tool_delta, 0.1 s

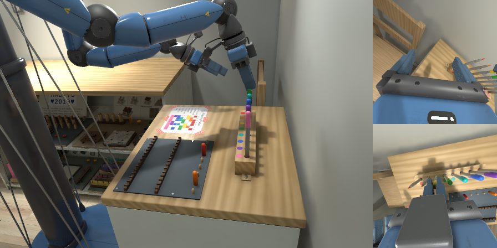R 164 295 756, 33 94 -7, -21 0 -98, 11. L 98 323 987, 84 54 -1, 18 -29 -94, 94. Base. Camera 1273, -4 48 88, 100 9 0

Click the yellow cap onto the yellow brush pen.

R497500509500500500489 L500500500 B500500500
